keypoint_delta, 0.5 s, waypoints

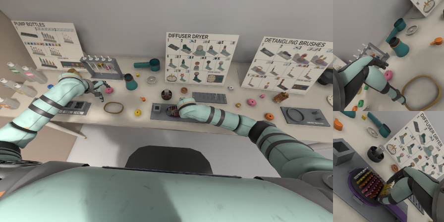R 84 571 312, 2 100 -1, 9 1 100, 23, tips 12 14 105, 12 64 105, 5 36 59. L -351 514 383, 0 100 -2, -8 -1 -100, 81, tips 13 10 103, 18 -89 104, 3 -89 105. Base. Camera 630, 0 89 46, 100 0 0

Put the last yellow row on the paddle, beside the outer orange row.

R498522501505499512502499483t500503500i500496500m500500500 L500500500 B500500500
